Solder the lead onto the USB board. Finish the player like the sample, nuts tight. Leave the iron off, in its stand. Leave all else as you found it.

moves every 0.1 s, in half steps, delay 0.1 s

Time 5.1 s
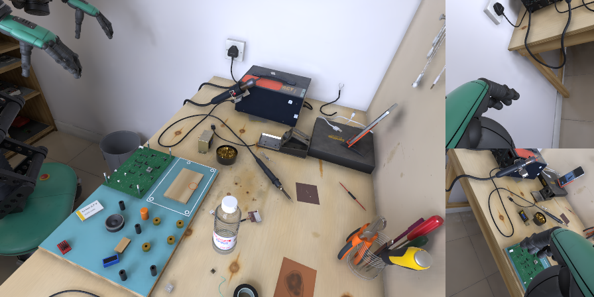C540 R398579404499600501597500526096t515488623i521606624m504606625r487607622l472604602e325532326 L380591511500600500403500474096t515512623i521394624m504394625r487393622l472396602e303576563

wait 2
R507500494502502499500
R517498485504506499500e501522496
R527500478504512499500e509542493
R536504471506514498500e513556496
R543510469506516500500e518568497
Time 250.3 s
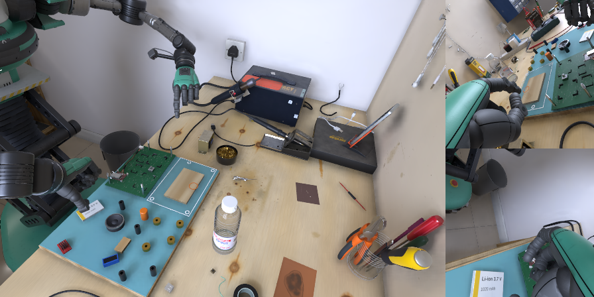C540 R431629347536593513467500594028t516517607i516577607m506544574r490540566l479539560e344576311 L476615422505594466488535593000t532422595i529390621m506459564r490463559l478463554e418567523

R500508494498460501500e544498517
R500506494498460501500
R500506492500460500500
R500506494500462500500
R499504496498472501500
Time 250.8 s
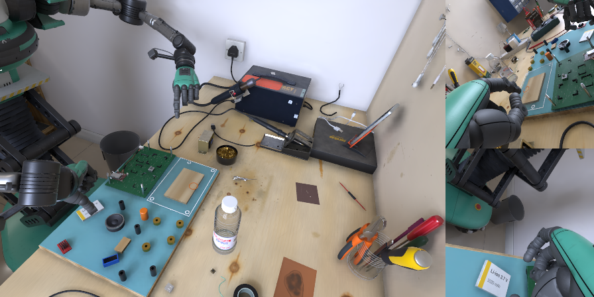C540 R431631345528592526433500574028t516517607i516577607m506544574r490540566l479539560e356576317 L476615422505594466488535593000t532422595i529390621m506459564r490463559l478463554e418567523

R499502498499486502500
hold
R500500500500500500500
hold
hold
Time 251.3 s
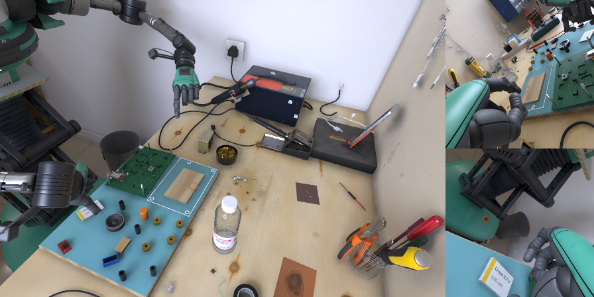C540 R431631345525593528426500568028t516517607i516577607m506544574r490540566l479539560e358576318 L476615422505594466488535593000t532422595i529390621m506459564r490463559l478463554e418567523

R499516496
R500530492
R500526492
hold
hold
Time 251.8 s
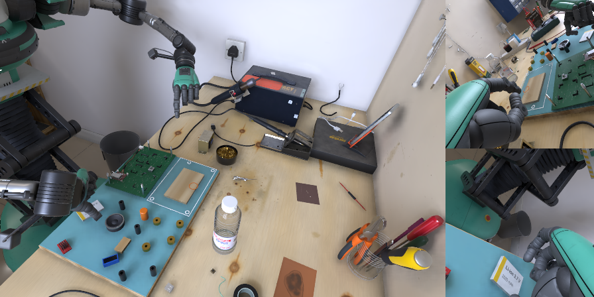C540 R431636344525593528426500568028t516517607i516577607m506544574r490540566l479539560e358577319 L476615422505594466488535593000t532422595i529390621m506459564r490463559l478463554e418567523

R499500502
hold
R500510500
R500516500
R500514500
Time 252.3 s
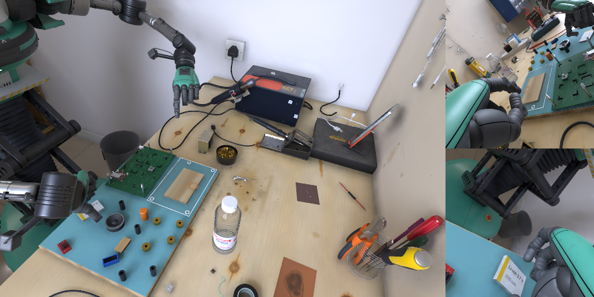C540 R431638344525593528426500568028t516517607i516577607m506544574r490540566l479539560e359578319 L476615422505594466488535593000t532422595i529390621m506459564r490463559l478463554e418567523

hold
R500500500
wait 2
R500502500
R500506500
R500508500
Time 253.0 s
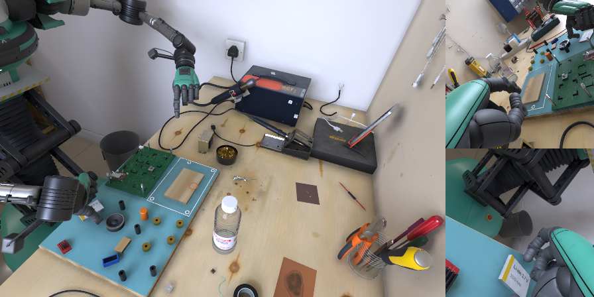C540 R431639344525593528426500568028t516517607i516577607m506544574r490540566l479539560e359578320 L476615422505594466488535593000t532422595i529390621m506459564r490463559l478463554e418567523

R498508501
R498508501
R500500500i500500501
hold
hold
R500500500i500501501
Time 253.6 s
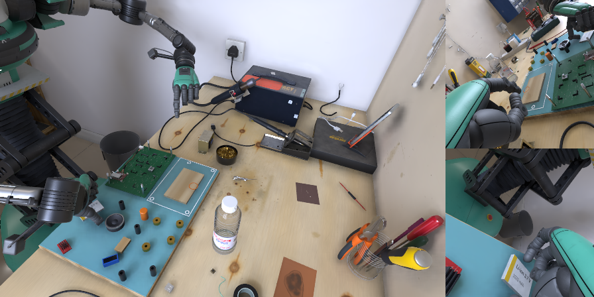C540 R431640344525593528426500568028t516517607i516577607m506544574r490540566l479539560e359579320 L476615422505594466488535593000t532422595i529390621m506459564r490463559l478463554e418567523

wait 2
Rt500501500i500499501
Rt501506500i501495500
hold
Ri501495500
Ri500495500
Ri500495500
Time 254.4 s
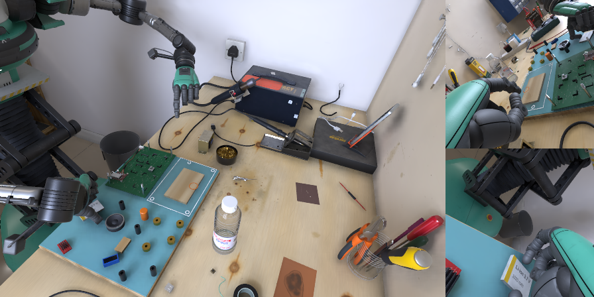C540 R431639344525593528426500568020t517523607i517572608m506544574r490540566l479539560e359579320 L476615422505594466488535593000t532422595i529390621m506459564r490463559l478463554e418567523

Rt499496500i500495500
Ri500495500
Ri501495500
Ri501495500
Ri501495500
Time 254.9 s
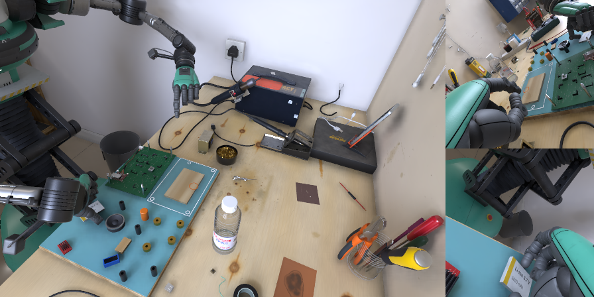C540 R431639344525593528426500568021t516519607i517566608m506544574r490540566l479539560e359579320 L476615422505594466488535593000t532422595i529390621m506459564r490463559l478463554e418567523

Ri500495500
Rt500502499i500499499
Rt500505499i500498499m500500497r500501498l501500498
R500500500r500500497l501500497
Rt501504499i501496499m500500497r500500497
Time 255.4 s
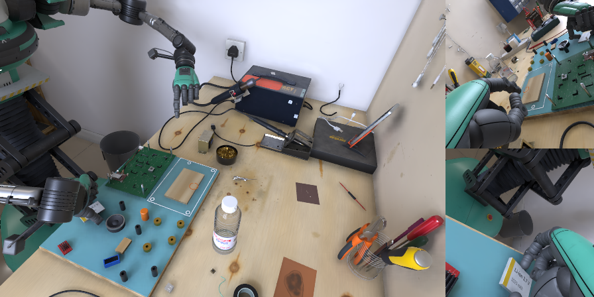C540 R431639344525593528426500568019t516521607i517565608m506544573r490540565l479539559e359579320 L476615422505594466488535593000t532422595i529390621m506459564r490463559l478463554e418567523

Ri501495498m500500497r500500497l501500497
Rm500500497r500500497
hold
Rm500500497r500500497l500500498
hold
R500498500t500502499m500500497r500501498l500501498
R500490500
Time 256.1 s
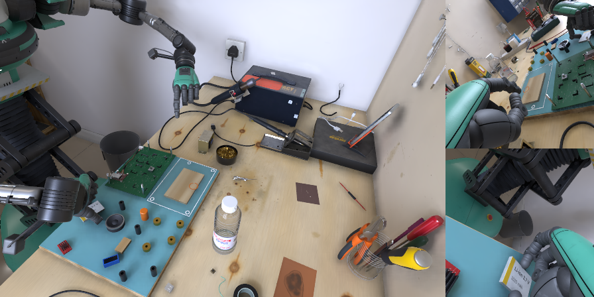C540 R431639344525593528426500568018t517522607i518566608m506544567r491540559l479539554e359578320 L476615422505594466488535593000t532422595i529390621m506459564r490463559l478463554e418567523

R500480500500502500500r499501499l500501499
R498460501500514500500t499501499i500496499r499502500l500501500
R499442502500528500500m500500501r499501501
R499440504500536500500i501496498m500500502l500500501
R502452508500538500500r500500501l500500501
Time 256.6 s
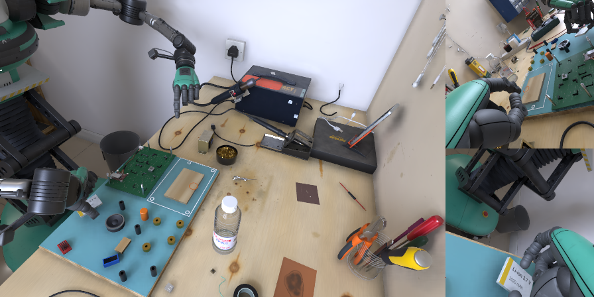C540 R431630344529593524436500576019t516521607i517566608m506544566r490542559l479541553e353576315 L476615422505594466488535593000t532422595i529390621m506459564r490463559l478463554e418567523

R505472511502540499500
R508486514502542499500
R509494516500542500500
R511496516500540500500e472496487
R511496516499540498500
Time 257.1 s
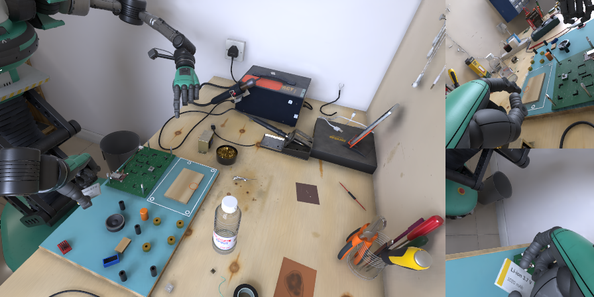C540 R433625347535593512466500594019t516521607i518565608m506544567r490542559l478541554e345576311 L476615422505594466488535593000t532422595i529390621m506459564r490463559l478463554e418567523

R511496516501540498500
R509498518502540499500
R509498516500540500500
R511498518500540500500
R511496516499540498500
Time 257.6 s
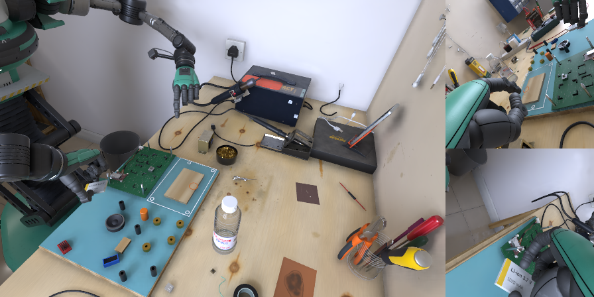C540 R436624351537593499501500600019t516521607i518565608m506544567r490542559l478541554e339576309 L476615422505594466488535593000t532422595i529390621m506459564r490463559l478463554e418567523

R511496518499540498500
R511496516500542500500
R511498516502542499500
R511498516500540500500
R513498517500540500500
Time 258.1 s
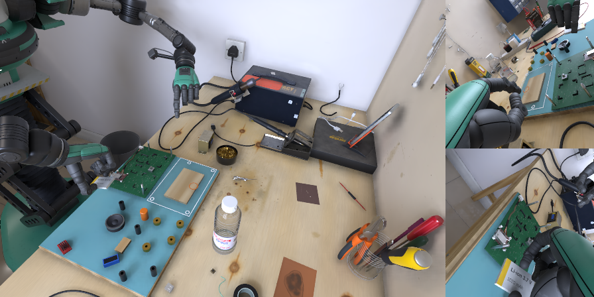C540 R438624354535593486537500593019t516521607i518565608m506544567r490542559l478541554e337576309 L476615422505594466488535593000t532422595i529390621m506459564r490463559l478463554e418567523

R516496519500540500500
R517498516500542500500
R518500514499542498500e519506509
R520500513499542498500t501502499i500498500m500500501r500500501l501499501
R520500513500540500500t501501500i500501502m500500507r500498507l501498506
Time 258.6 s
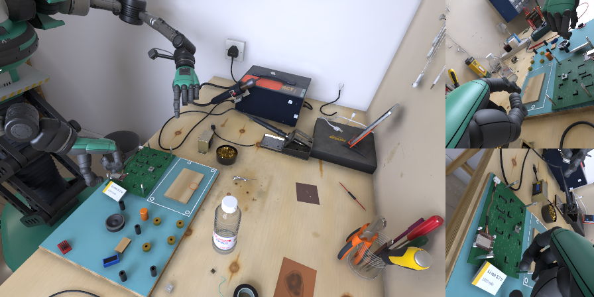C540 R443624358528593475567500574016t516522606i518562606m506544567r490542559l478541554e341578311 L476615422505594466488535593000t532422595i529390621m506459564r490463559l478463554e418567523

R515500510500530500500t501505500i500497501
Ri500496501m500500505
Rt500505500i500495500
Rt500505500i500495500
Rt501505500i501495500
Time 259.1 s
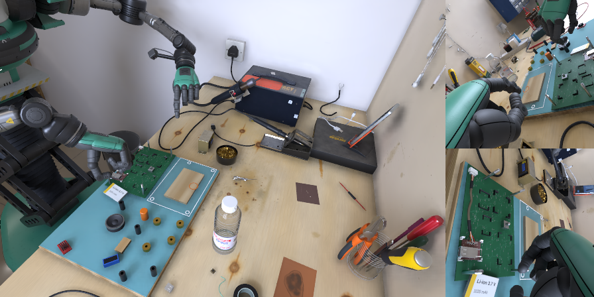C540 R445624359523593470579500562007t517528606i518558608m506544574r490540566l479539560e344580313 L476615422505594466488535593000t532422595i529390621m506459564r490463559l478463554e418567523

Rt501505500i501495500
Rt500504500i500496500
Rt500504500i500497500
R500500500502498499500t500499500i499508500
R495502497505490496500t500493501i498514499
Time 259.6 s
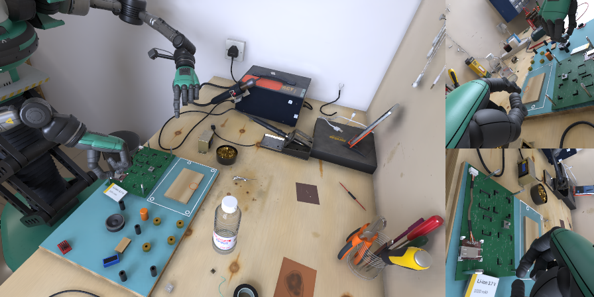C540 R445624359523593470578500562000t518535607i519552608m506544574r490540566l479539560e344580313 L476615422505594466488535593000t532422595i529390621m506459564r490463559l478463554e418567523

R493506496507480496500t499487501i498518500
R490508494509476495500t499485501i498518500
R491508496511474495500t498488501
R490508494513474494500t498494499
R492508494513474494500t499498499
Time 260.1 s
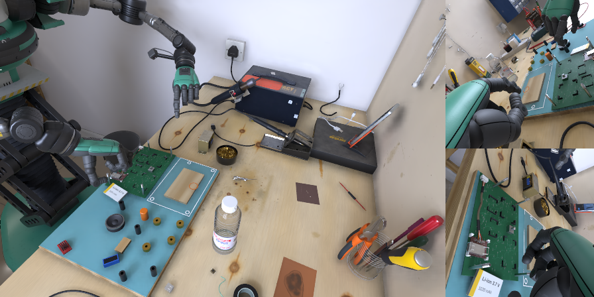C540 R443625359531593482566492575027t516518608i516576608m506544574r490540566l479539560e338578310 L476615422505594466488535593000t532422595i529390621m506459564r490463559l478463554e418567523

R492510494511474495500
R492514494511476495500
R495526495507484496500
R498536499503492497500
R499542502
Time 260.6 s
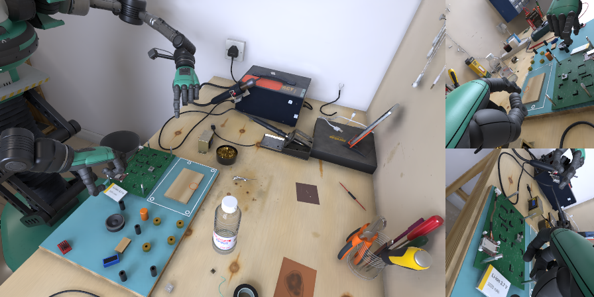C540 R442630358537593497551483585028t516517607i516577608m506544574r490540566l479539560e335580310 L476615422505594466488535593000t532422595i529390621m506459564r490463559l478463554e418567523

R500538500
R500532500
R500524500
hold
R498504501
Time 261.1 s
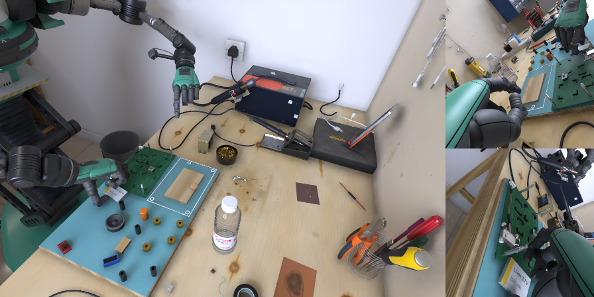C540 R442638358537593497550483585028t515517607i516577608m506544574r490540566l479539560e336582312 L476615422505594466488535593000t532422595i529390621m506459564r490463559l478463554e418567523

Rt501500500
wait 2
Ri500499500
Rt501506500i500495500
hold
R500502500i501495500
Ri501495500
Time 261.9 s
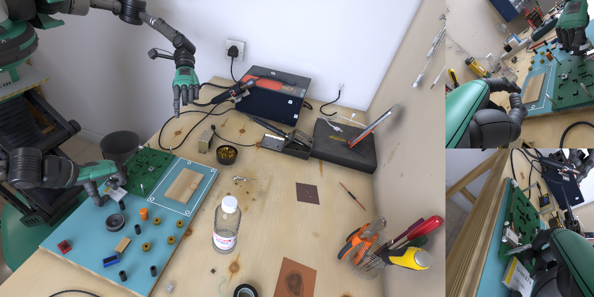C540 R442638358537593497550483585021t516522607i517572608m506544574r490540566l479539560e335582311 L476615422505594466488535593000t532422595i529390621m506459564r490463559l478463554e418567523

Ri501495500
Rt500499500i500495500
Ri500498499
R500500500t500502499i500496498m500500498r500501498l500501498
Rt501506498i501494497m500500497r500500497l501500497
